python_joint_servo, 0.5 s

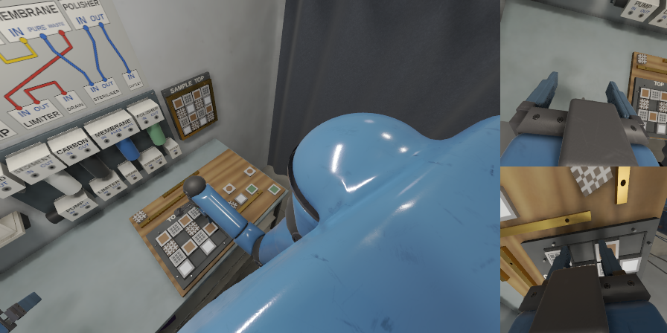R joints -5 5 107 0 -112 96, 453 -180 67, 0 0 -100, -100 1 0, 56. L joints 22 8 137 14 -109 -13, 491 330 269, 60 0 -80, 0 -100 0, 94. Torso joints 740. Base. Camera 82 -56 820, 43 -46 -77, -73 -68 0
right.servo_j([-0.093, 0.085, 1.872, 0.002, -1.961, 1.671])
right.gripper.move(0.056)
left.servo_j([0.392, 0.136, 2.391, 0.247, -1.907, -0.231])
left.gripper.move(0.094)
torso.move(0.740)
base.move(0.000, 0.000, 0.000)

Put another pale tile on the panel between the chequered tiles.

right.servo_j([0.065, 0.321, 1.552, -0.001, -1.876, 1.513])
base.move(0.000, 0.000, 0.001)
